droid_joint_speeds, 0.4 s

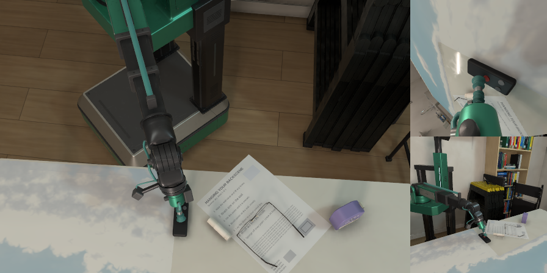R joints -68 90 100 107 0 -56 -96, 351 735 28, 21 52 -83, -23 -80 -56, 40. Torso joints 582. Camera 549 1093 1296, -28 -36 -89, -78 62 0

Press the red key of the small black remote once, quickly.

[0.00, -0.04, 0.001, 0.001, 0.00, 0.04, 0.00, 0.00, 0.000]
